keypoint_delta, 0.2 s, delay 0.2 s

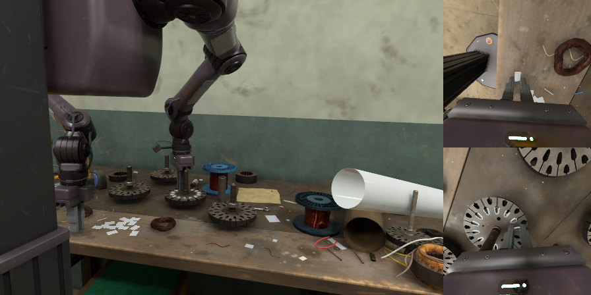R -136 314 960, 0 100 0, -46 0 89, 12. L -377 347 697, 0 100 0, 14 0 99, 12. Base. Camera 1123, 1 17 99, 100 -3 0

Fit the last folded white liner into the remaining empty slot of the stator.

R500501500498500503503500495 L500475500500500496501500505 B500500500
